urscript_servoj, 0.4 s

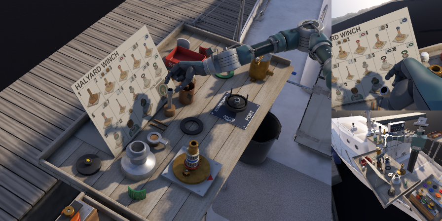R joints 67 83 -75 109 37 -33 122, 612 -350 143, 61 54 -58, 67 -74 1, 26, tips 15 18 124, 15 75 126, 6 43 74, -10 40 66, -22 39 60. Torso joints 659. Base. Camera 584 729 1094, 3 -70 -71, -100 -6 1
servoj([1.1769, 1.4416, -1.3087, 1.8964, 0.6425, -0.5785, 2.1333])
rq_move(187)
set_thumb([0.015, 0.018, 0.124])
set_index([0.015, 0.075, 0.126])
set_middle([0.006, 0.043, 0.074])
set_ring([-0.010, 0.040, 0.066])
set_little([-0.022, 0.039, 0.060])
set_torso([0.659])
set_base([0.000, 0.000, 0.0000])

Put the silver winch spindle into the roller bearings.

servoj([1.1635, 1.4303, -1.3089, 1.8926, 0.6087, -0.5789, 2.1618])
rq_move(202)
set_thumb([0.015, 0.024, 0.124])
set_index([0.015, 0.068, 0.126])
set_middle([0.006, 0.043, 0.075])
set_little([-0.021, 0.039, 0.060])
set_base([0.000, 0.000, -0.0001])
